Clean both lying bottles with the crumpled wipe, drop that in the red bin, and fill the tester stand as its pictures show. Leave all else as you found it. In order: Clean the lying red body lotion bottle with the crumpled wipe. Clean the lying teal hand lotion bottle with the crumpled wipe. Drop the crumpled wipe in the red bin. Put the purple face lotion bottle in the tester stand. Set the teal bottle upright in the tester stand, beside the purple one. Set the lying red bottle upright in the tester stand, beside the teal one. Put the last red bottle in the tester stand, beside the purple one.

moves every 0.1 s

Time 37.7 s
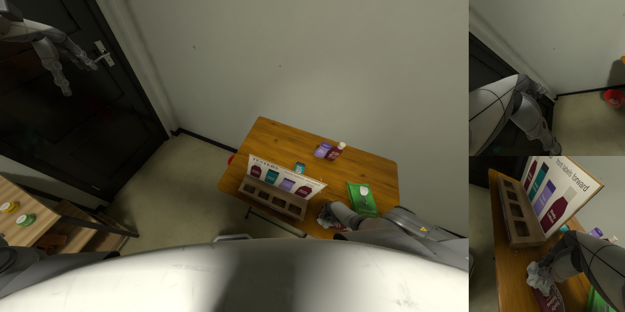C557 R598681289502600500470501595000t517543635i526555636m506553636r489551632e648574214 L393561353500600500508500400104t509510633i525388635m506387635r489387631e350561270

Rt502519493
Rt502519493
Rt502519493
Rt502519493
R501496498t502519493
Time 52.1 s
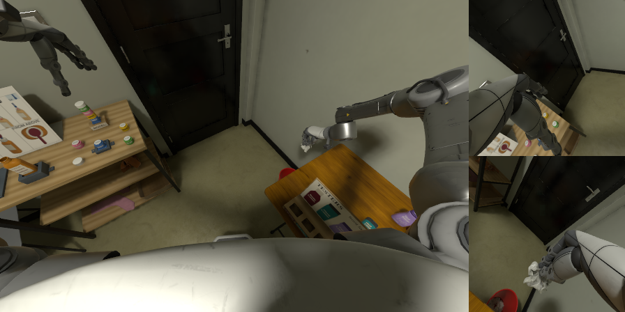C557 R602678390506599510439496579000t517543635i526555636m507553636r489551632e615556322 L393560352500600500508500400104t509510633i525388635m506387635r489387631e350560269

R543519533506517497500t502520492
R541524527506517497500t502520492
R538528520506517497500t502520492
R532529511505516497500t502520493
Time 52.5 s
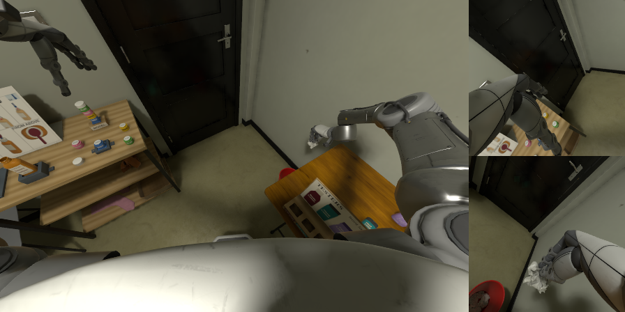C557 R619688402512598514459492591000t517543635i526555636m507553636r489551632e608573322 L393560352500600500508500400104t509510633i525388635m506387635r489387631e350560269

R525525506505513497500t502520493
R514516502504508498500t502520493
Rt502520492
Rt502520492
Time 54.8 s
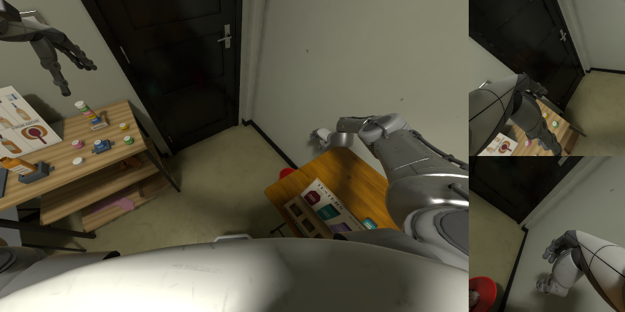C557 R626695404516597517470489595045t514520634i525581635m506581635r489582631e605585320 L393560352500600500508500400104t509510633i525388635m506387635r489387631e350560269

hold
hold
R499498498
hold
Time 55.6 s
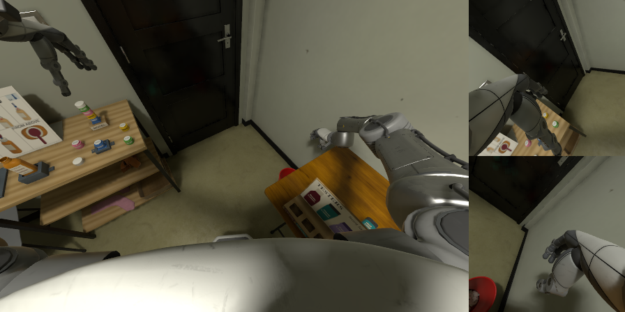C557 R626695404516597517470488595045t514520634i525581635m506581635r489582631e605584320 L393560352500600500508500400104t509510633i525388635m506387635r489387631e350560269

R502490501500503500500t500499500m500501500r500501500
R506479504500507501500
R511466508500511502500
R514461509500513503500
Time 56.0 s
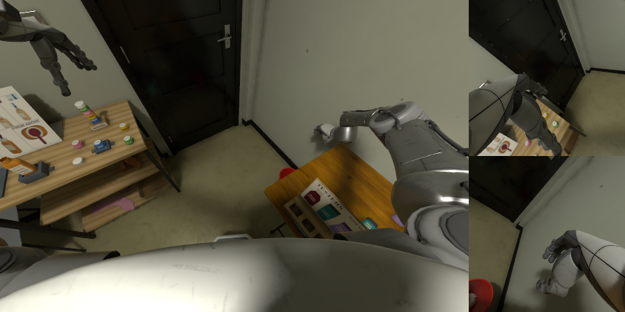C557 R629686407516598515481488597046t513519634i525581635m506582635r489583631e608576322 L393560352500600500508500400104t509510633i525388635m506387635r489387631e350560269

R513464508500512502500
R510472505500510502500
R505484502
hold
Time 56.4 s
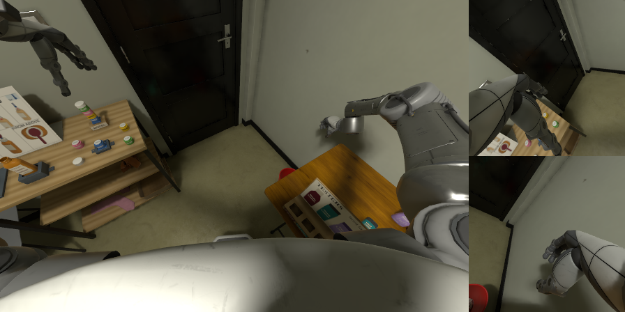C557 R633676409515598513492488599046t513519634i525581635m506582635r489583631e609566324 L393561352500600500508500400104t509510633i525388635m506387635r489387631e350560269

hold
hold
hold
B497498500
B491494500
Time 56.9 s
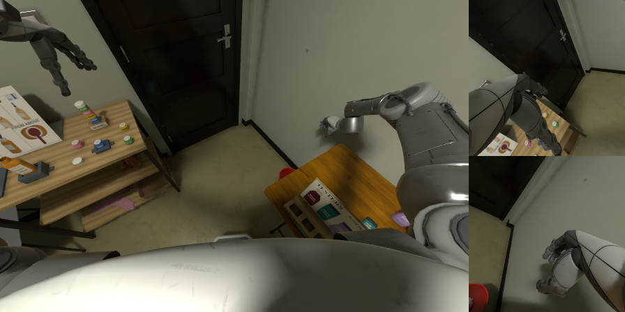C557 R633677409516598513492488599046t513519634i525581635m506582635r489583631e609565324 L393561352500600500508500400104t509510633i525388635m506387635r489387631e350560268

B484489500
B477484500
B471479500
B465475500
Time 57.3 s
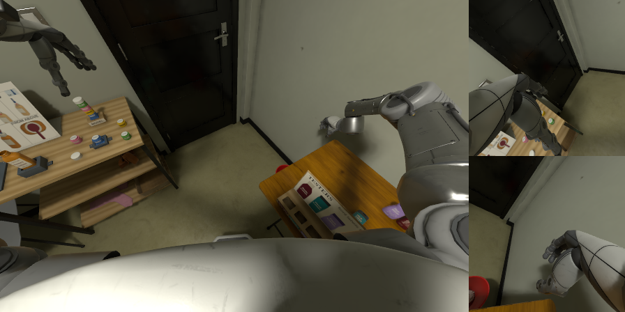C557 R633676409516598513492488599046t513519634i525582635m506582635r489583631e608565326 L393560352500600500508500400104t509510633i525388635m506387635r489387631e349560269

B459472500
B454469500
B450465500
B447462500
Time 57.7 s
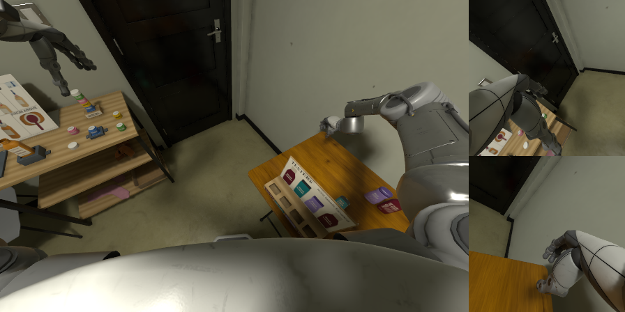C557 R633676409516598513492488599046t513519634i525582635m506582635r489583631e607565327 L393561352500600500508500400104t509510633i525388635m506387635r489387631e348560271

R501499498 B443460500
B441459500
B438457500
B437457500
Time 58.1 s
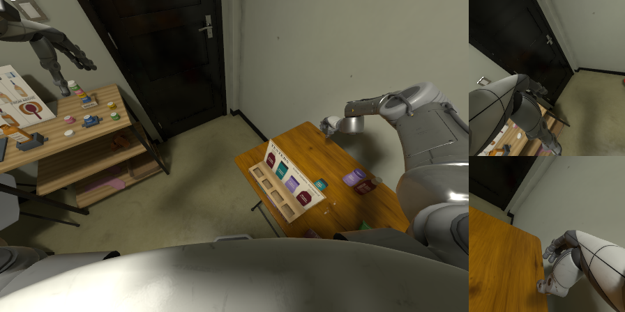C557 R633676409515598513492488599046t513519634i525581635m506582635r489583631e606565327 L393561352500600500508500400104t509510633i525388635m506387635r489387631e347560271

B437456500
B438457500
B440458500
B441459500
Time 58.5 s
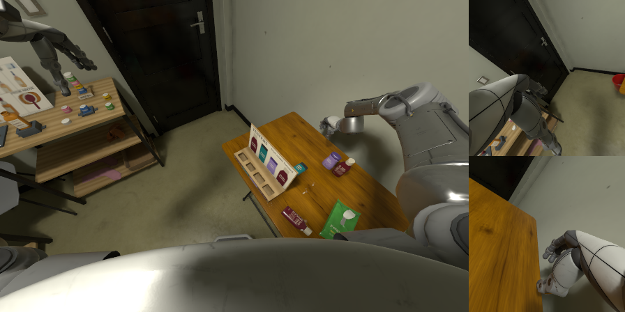C557 R632676409515598513492488599046t513519634i525581635m506582635r489583631e606566328 L393560352500600500508500400104t509510633i525388635m506387635r489387631e347560272

B444461500
B447463500
B452467499
B457470499
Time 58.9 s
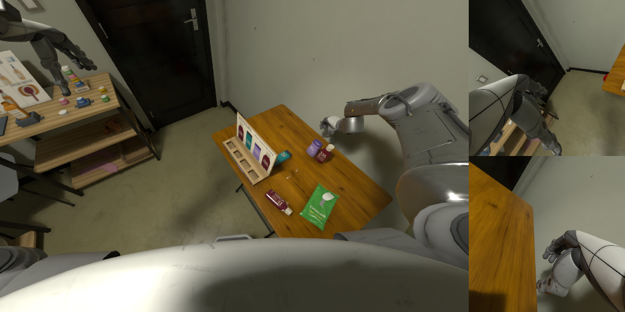C557 R632676410515598514492488599046t513519634i525581635m506582635r489583631e606566328 L393560353500600500508500400104t509510633i525388635m506387635r489387631e347560271

B462474500
B468478501
B474482500
B480486500
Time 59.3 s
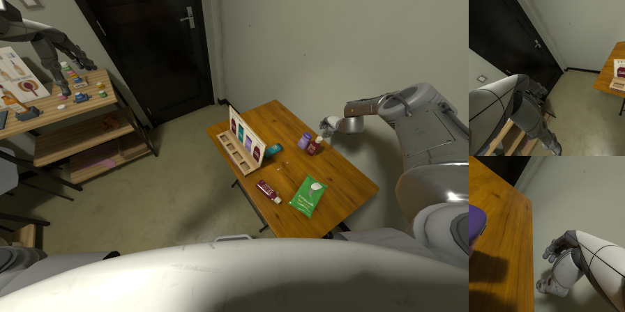C557 R632677410515598513492488599046t513519634i525581635m506582635r489583631e607566327 L393560353500600500508500400104t509510633i525388635m506387635r489387631e349560270

B487490500
B494495500
hold
hold
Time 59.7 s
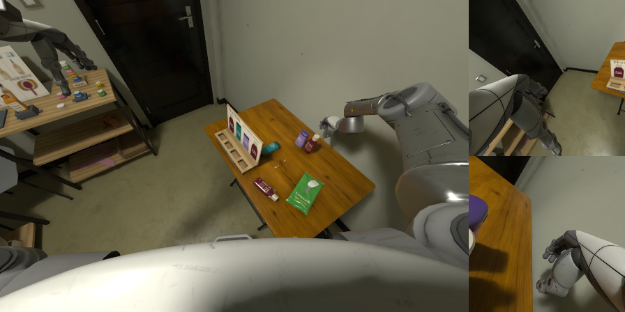C557 R632677409515598513492488599046t513519634i525581635m506582635r489583631e608566325 L393561353500600500508500400104t509510633i525388635m506387635r489387631e349560269

hold
hold
hold
hold
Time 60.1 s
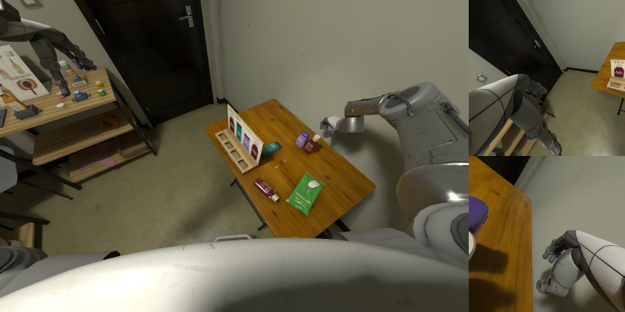C557 R633676409515598513492488599046t513519634i525581635m506582635r489583631e608565325 L393560352500600500508500400104t509510633i525388635m506387635r489387631e350560269

hold
hold
hold
hold
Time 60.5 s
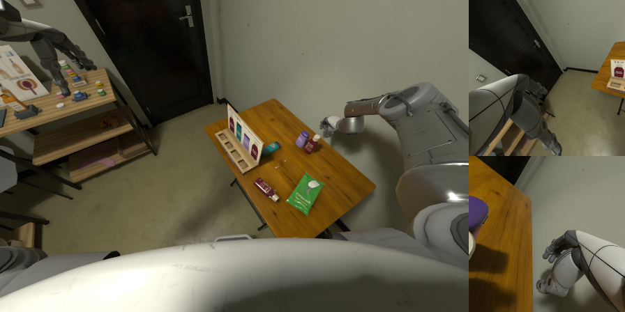C557 R633677409515598513492488599046t513519634i525581635m506582635r489583631e608566325 L393561352500600500508500400104t509510633i525388635m506387635r489387631e350560268

R495493497500504501500
R490488495500508502500
R484482494500513503500
R480479492499517503500
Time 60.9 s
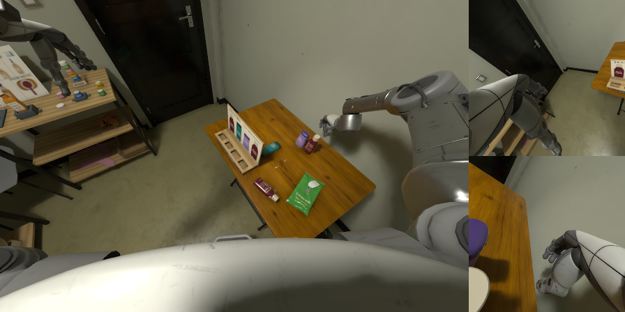C557 R628672408514598511506488599046t513519634i525581635m506582635r489583631e610559324 L393560352500600500508500400104t509510633i525388635m506387635r489387631e350560269

R477476491499519504500
R477476490499519504500e501472501
R478476490498519504500e506479497
R477476490498519505500e505483497
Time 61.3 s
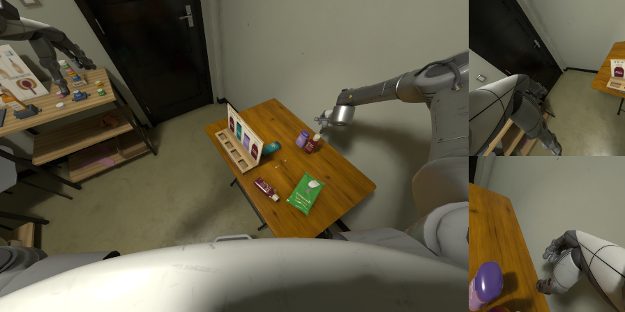C557 R619661405511599507533490594046t513519634i525581635m506582635r489583631e613547324 L393560352500600500508500400104t509510633i525388635m506387635r489387631e350560269

R477476491498519505500e501484499
R477477491498519504500e495484503
R477476492499519504500
R477477491499519504500
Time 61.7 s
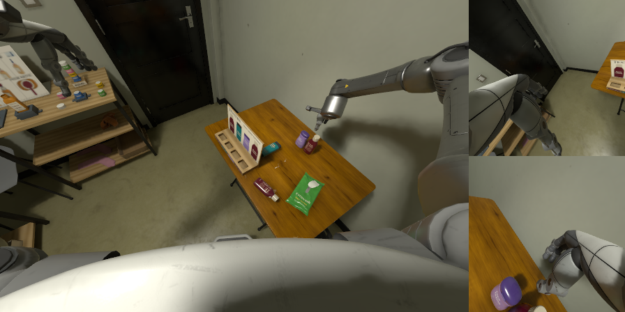C557 R610653401506600503557494582046t513519634i525581635m506582635r489583631e613540323 L393561352500600500508500400104t509510633i525388635m506387635r489387631e350560268

R478483491499520504500
R479491492498520504500
R480506491498519503500
R483517491499518502500
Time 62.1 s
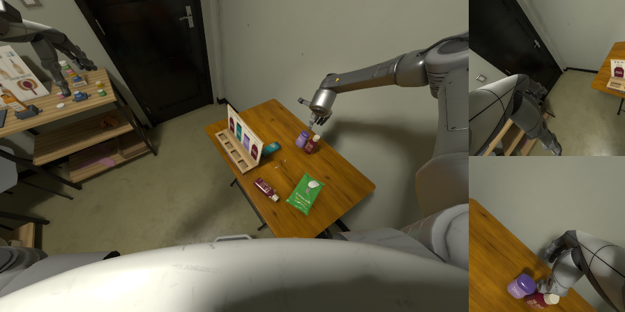C557 R601652398502600500578498563046t513519634i525582635m506582635r489583631e609539326 L393561352500600500508500400104t509510633i525388635m506387635r489387631e350560269

R486521492500515502500
R490517494500512501500
R494510496
R498503498500502500500
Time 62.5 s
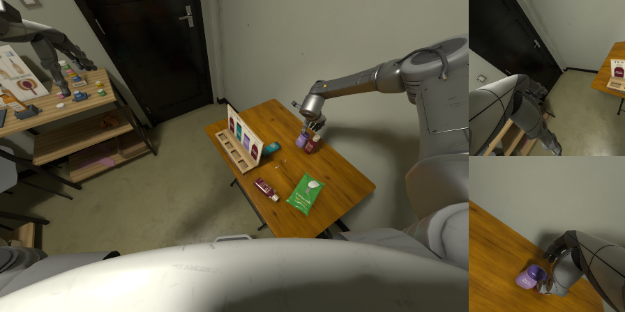C557 R597658396501600500586499551046t513519634i525582635m506582635r489583631e604545329 L393561352500600500508500400104t509510633i525388635m506387635r489387631e350560268

hold
hold
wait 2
R501500499
R501500500
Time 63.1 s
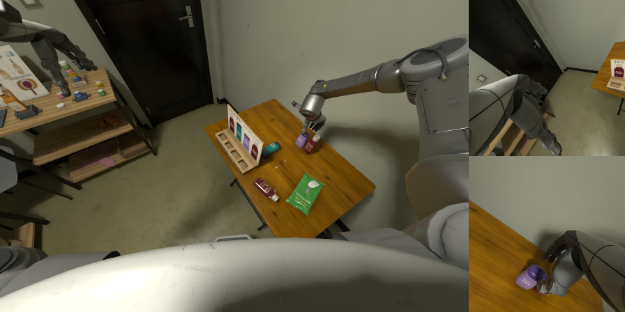C557 R597658396501600500586499551046t513519634i525582635m506582635r489583631e604545329 L393561352500600500508500400104t509510633i525388635m506387635r489387631e350560268

hold
R501499499
hold
hold
R500505499
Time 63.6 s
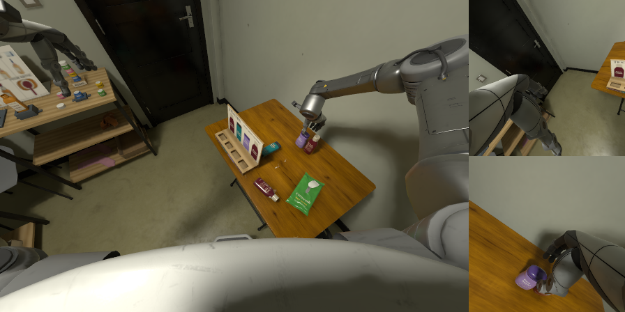C557 R598658396501600500586499551046t513519634i525582635m506582635r489583631e604545329 L393561352500600500508500400104t509510633i525388635m506387635r489387631e350560268

R500512499
R500520498
R501523498500500501500
R501521499
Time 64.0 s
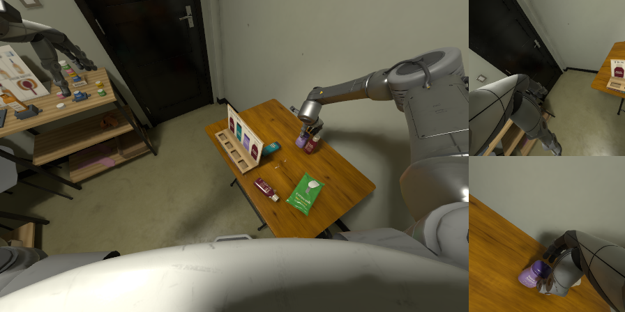C557 R598666396500600500586500551046t513519634i525582635m506582635r489583631e603551330 L393561352500600500508500400104t509510633i525388635m506387635r489387631e350560268

R501516499
R500508499
hold
R500499499
hold
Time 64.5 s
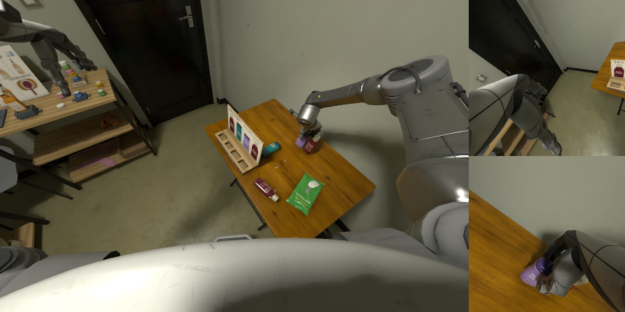C557 R598670396500600500586500551046t513519634i525582635m506582635r489583631e602554331 L393561352500600500508500400104t509510633i525388635m506387635r489387631e350560268

Rt500502500i500499500m500499500r500498500
Rt501505500i500496500m500495500r500495500
Rt501508500i500492500m500492500r500491500
Rt502510500i500490500m500490500r500490500
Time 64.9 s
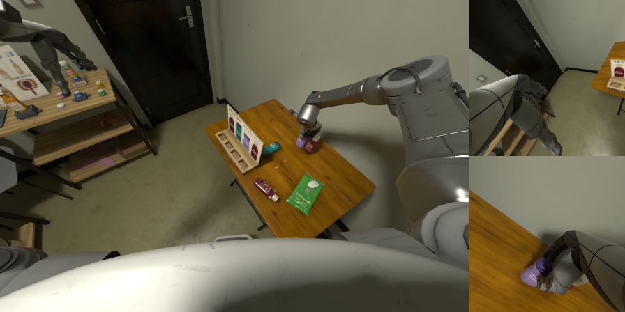C557 R598670396500600500586500551034t514525634i525576635m506576635r489576631e602554331 L393561352500600500508500400104t509510633i525388635m506387635r489387631e350560268

Rt502510500i500489500m500489500r500489500
Rt502510500i500489500m500489500r500489500
Rt500504499i499499500m500500499r500497500
Rt501516495i499495498m500499498
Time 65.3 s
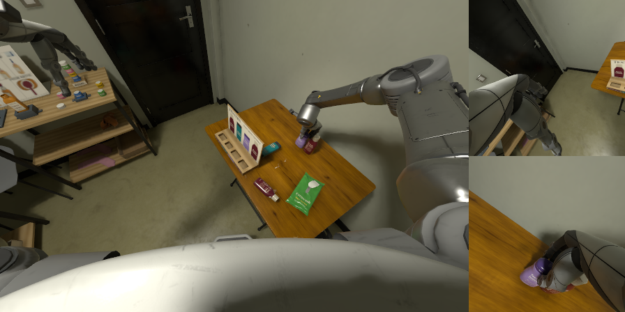C557 R598670396500600500586500551028t515527635i525571636m506571636r489566631e602554331 L393561352500600500508500400104t509510633i525388635m506387635r489387631e350560269

Rt503527490i498490495m500496496
Rt503527491i498486495m500492497
R500498499t502526491i498482494m500488496r500499500
R499491498t502524491r500498500
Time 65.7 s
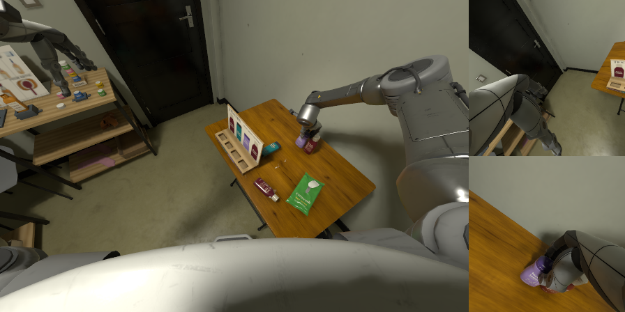C557 R598670396500600500586500551025t515531634i525572635m506573635r489567631e601554331 L393561352500600500508500400104t509510633i525388635m506387635r489387631e350560268

R497482498t502525491
R490472495t502525491
R482465492t502526492
R472460489t502526491e495470503
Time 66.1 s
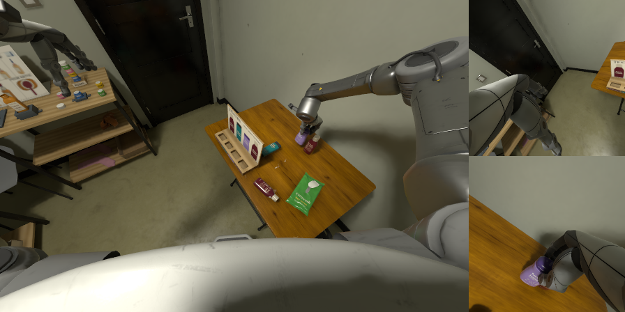C557 R592658394500600500586500551025t515531634i525571635m507572635r489566632e603546330 L393561352500600500508500400104t509510633i525388635m506387635r489387631e350560268

R465458487t502526491i498483495
R459460485t502526491
R456463484t502526491
R454466483t502526491
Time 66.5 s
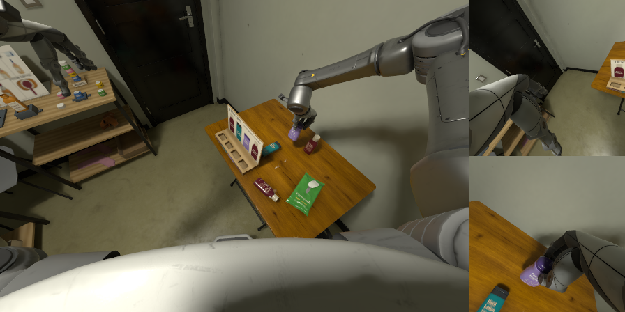C557 R576642389500600501586500551025t515530634i525571635m507572635r489566632e600533331 L393561352500600500508500400104t509510633i525388635m506387635r489387631e350560268

R454467483t502526491
R453467483t502526491
R453467483t502526491
R453468483t502526491e472481507
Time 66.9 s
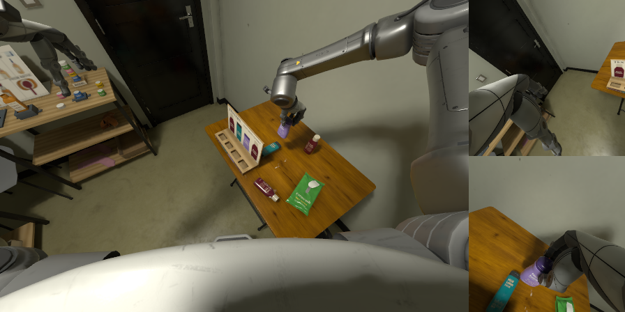C557 R557629382500600501586500551025t515530634i525571635m507572635r489566632e593525333 L393561352500600500508500400104t509510633i525388635m506387635r489387631e350560268

R454468483t502526491
R454468483t502526491
R453467483t502526491
R454467483t502526491
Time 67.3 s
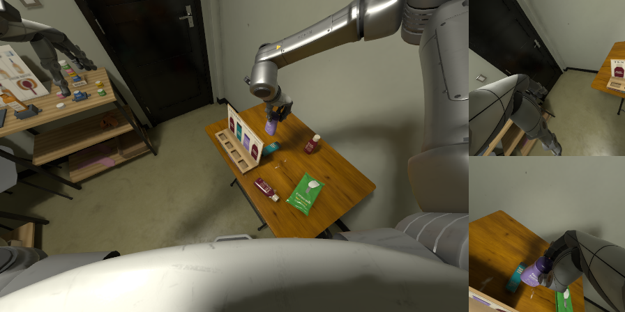C557 R538616375500600501586500551025t515530634i525571635m507572635r489566632e582517334 L393561352500600500508500400104t509510633i525388635m506387635r489387631e350560269

R454468483t502526491
R455468483t502526491
R455468483t502526491
R455469484t502526491
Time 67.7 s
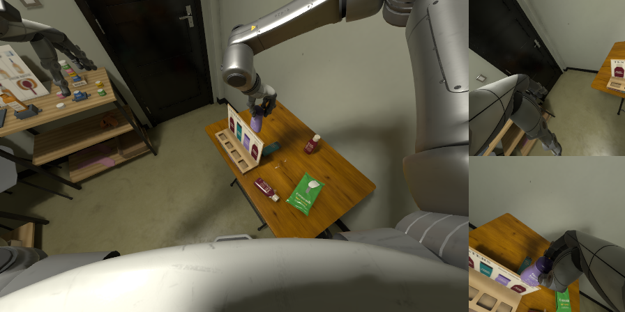C557 R519603369500600500586500551025t515530634i525571635m507572635r489566632e570510335 L393561352500600500508500400104t509510633i525388635m506387635r489387631e350560269

R457472485t502526491
R464487488t502526491
R473505493t502526491
R484528500t502526491e475520508
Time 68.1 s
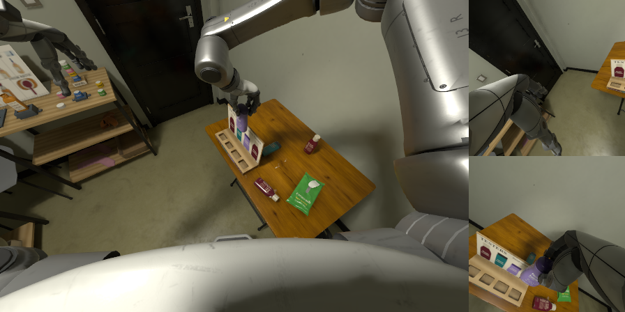C557 R505601365500600500586500551025t515530634i525571635m507572635r489566632e558509336 L393561352500600500508500400104t509510633i525388635m506387635r489387631e351560269

R492545506t502526491
R497555508500499500500t502526491
R498556508t502526491
R497557507t502526491
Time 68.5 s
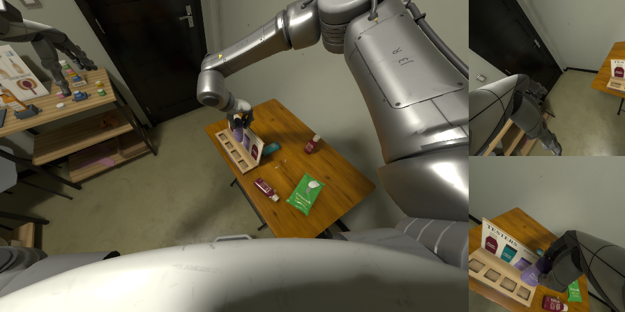C557 R503623368501600499586500552025t515530634i525571635m507572635r489566632e550522339 L393561352500600500508500400104t509510633i525388635m506387635r489387631e350560269

R497557507t502526491
R498557507t502526491
R498555508t502526491
R499552507t502526491
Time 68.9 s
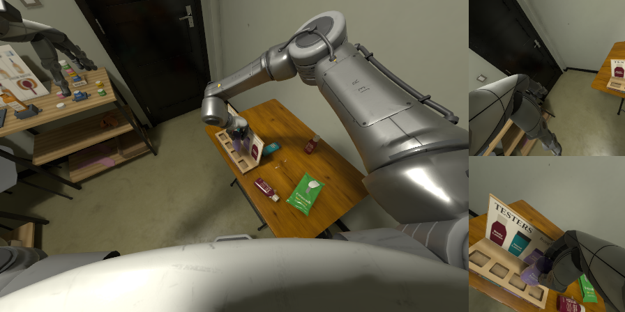C557 R501646372501600499586500552025t515530634i525571635m507572635r489566632e544540341 L393561352500600500508500400104t509510633i525388635m506387635r489387631e351560269

R499545505501499501500t502526491
R500534502t502526491
R501522500t502526491
R501510499t502526491
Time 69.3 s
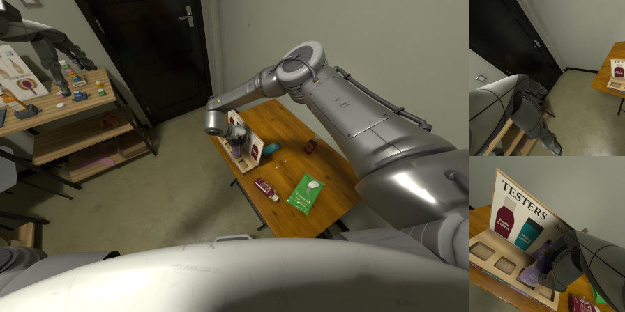C557 R501660373500600500585500552025t515530634i525571635m507572635r489566632e541552340 L393561352500600500508500400104t509510633i525388635m506387635r489387631e351560269

Rt502526491
R502498500500500500500t502526491
Rt502526491
Rt502526491
R501499499t502526491
Rt502526491
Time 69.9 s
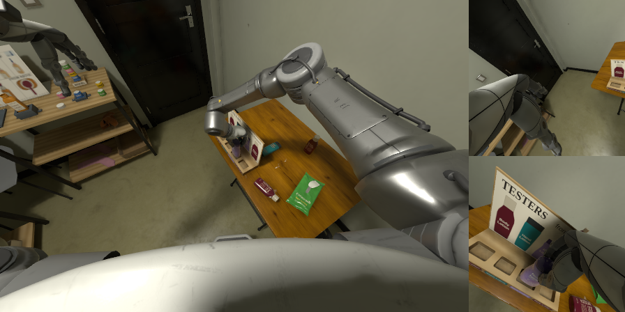C557 R501660373500600500585500552025t515530634i525571635m507572635r489566632e541553340 L393561352500600500508500400104t509510633i525388635m506387635r489387631e351560269

R501500498t502526491
R501502498501500500500t502526491
R501504498t502526491
R501505499t502526491
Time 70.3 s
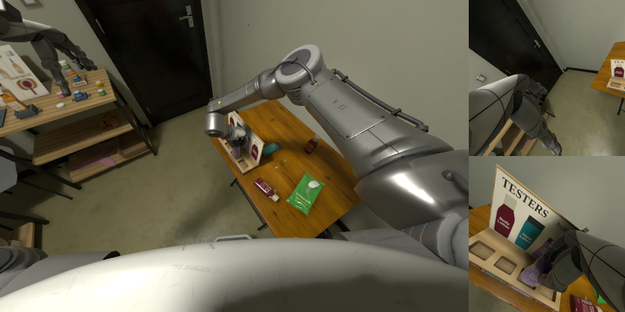C557 R501661373500600500585500552025t515530634i525571635m507572635r489566632e540554340 L393561352500600500508500400104t509510633i525388635m506387635r489387631e351560269

R501505499t502526491
R501505498501500500500t502526491
R501505498t502526491
R501505499t502526491
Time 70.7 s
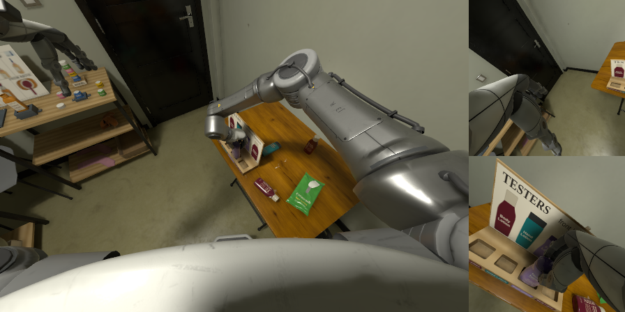C557 R501664373501600501585499552025t515530634i525571635m507572635r489566632e539556340 L393561352500600500508500400104t509510633i525388635m506387635r489387631e351560269

R501505499t502526491
R501505499t502526491
R501505499t502526491
R501505499t502526491
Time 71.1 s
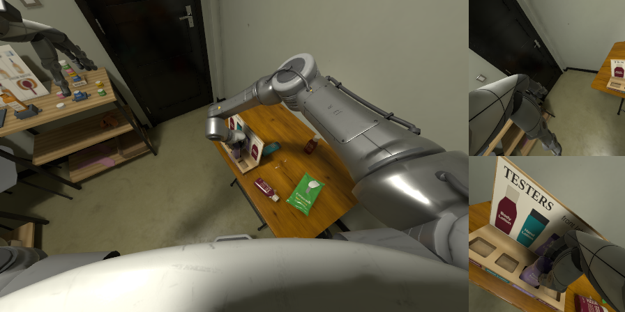C557 R501666373501600501585499552025t515530634i525571635m507572635r489566632e539558340 L393561352500600500508500400104t509510633i525388635m506387635r489387631e351560269

R501505499t502526491
R501503499t502526491
Rt502526491
R501499499t502526491
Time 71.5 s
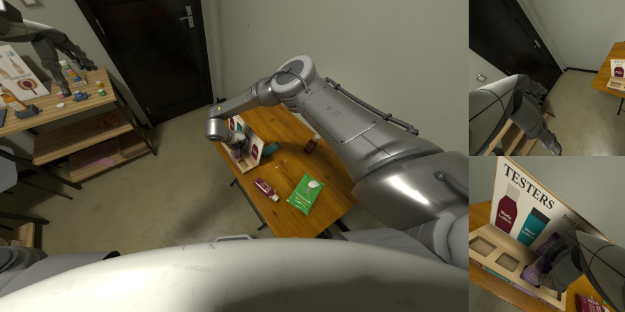C557 R501667373501600501585499552025t515530634i525571635m507572635r489566632e539559340 L393561352500600500508500400104t509510633i525388635m506387635r489387631e351560269

Rt502526491
Rt502526491
Rt502526491
Rt502526491
Rt502526491
Rt501515496i499490497m500494498
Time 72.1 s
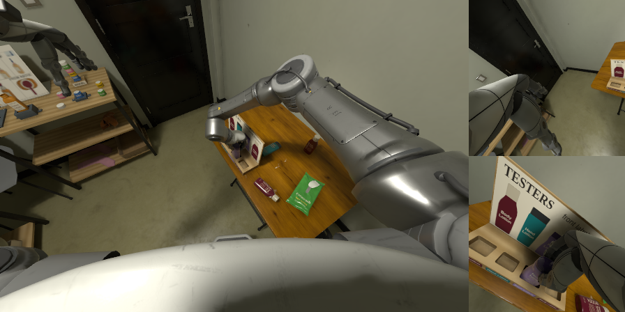C557 R501667373501600501585499552025t515530634i525571635m507572635r489566632e539558340 L393561352500600500508500400104t509510633i525388635m506387635r489387631e351560269

Rt500501500i500499500m500499500
Rt500499500i500501500m500501500r500501500
hold
Rt500500499i500501500m500501500r500502500
Ri500501500m500501500r500502500
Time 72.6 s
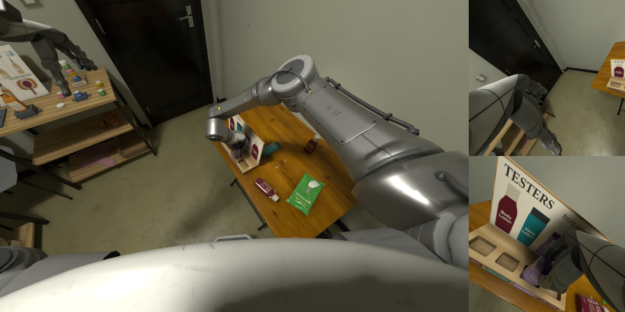C557 R501667373500600501585499552030t515528634i526573636m507574636r489567632e539558339 L393561352500600500508500400104t509510633i525388635m506387635r489387631e351560269

Rt499496500i500505500m500505500r500505500
Rt499492501i499508500m500508500r500511500
Rt498490501i499510500m500510500r500515500
Rt498490500i499510500m500510500r500515500
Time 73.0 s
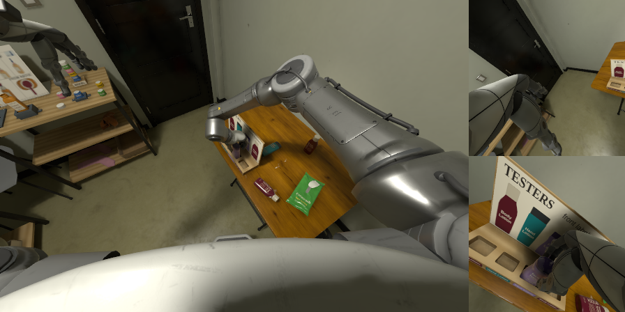C557 R501667373500600501585499552048t513519634i525583636m507583636r489581632e539558339 L393561352500600500508500400104t509510633i525388635m506387635r489387631e351560269

Rt498490500i500510500m500510500r500513500
Rt499492500i500508500m500508500r500510500
Rm500504500
hold
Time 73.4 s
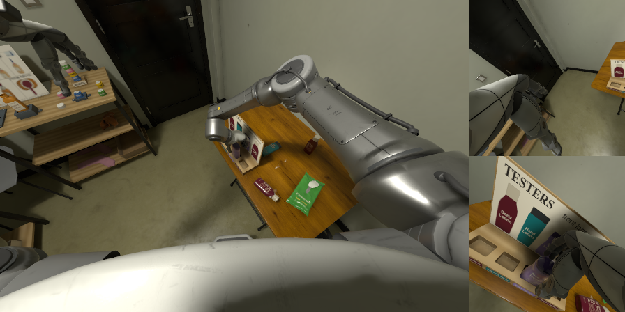C557 R501667373500600501585499552065t512510634i525592636m507591636r489593632e539558339 L393561352500600500508500400104t509510633i525388635m506387635r489387631e351560269

Rm500501500
hold
Rm499502500
hold
R501495499
R501488499m500502499
R501479499
